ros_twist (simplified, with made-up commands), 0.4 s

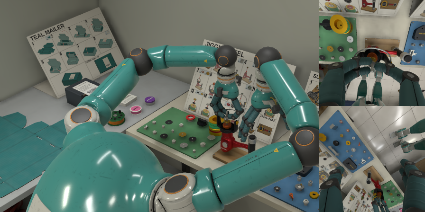R 482 -156 254, 1 0 -100, -90 43 0, 126, tips 0 -75 146, 12 74 147, -12 74 147. L 563 83 157, 0 0 -100, 13 -99 0, 6, tips 0 14 130, 12 -8 130, -12 -10 131. Base. Camera -536 -1011 1153, 51 69 -52, 77 -63 -8

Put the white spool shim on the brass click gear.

right_twist: {linear: {x: 0.000, y: 0.000, z: 0.000}, angular: {x: 0.00, y: 0.00, z: 0.00}}
right_gripper: {position: 0.126}
right_thumb: {thumb_x: 0.000, thumb_y: 0.000, thumb_z: 0.000}
right_index: {index_x: 0.000, index_y: 0.000, index_z: 0.000}
right_middle: {middle_x: 0.000, middle_y: 0.000, middle_z: 0.000}
left_twist: {linear: {x: 0.000, y: 0.000, z: 0.000}, angular: {x: 0.00, y: 0.00, z: 0.00}}
left_gripper: {position: 0.010}
left_thumb: {thumb_x: 0.000, thumb_y: 0.015, thumb_z: 0.007}
left_index: {index_x: 0.000, index_y: -0.014, index_z: 0.001}
left_middle: {middle_x: 0.000, middle_y: -0.012, middle_z: 0.002}
cmd_vel: {linear: {x: 0.000, y: 0.000}, angular: {z: 0.000}}
